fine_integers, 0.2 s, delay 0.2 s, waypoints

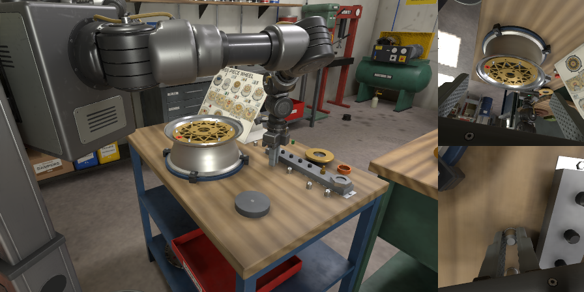R 535 -411 19, 0 0 -100, 99 -17 0, 16. L 535 110 306, -21 -60 -77, 95 -33 0, 110. Base. Camera -295 -621 477, 80 42 -43, 46 -89 -1
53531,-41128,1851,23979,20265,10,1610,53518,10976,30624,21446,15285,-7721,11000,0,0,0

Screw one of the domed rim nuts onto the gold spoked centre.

53155,-40592,5459,24063,20111,28,44,53530,10959,30603,21633,15201,-7717,11000,47,1,7
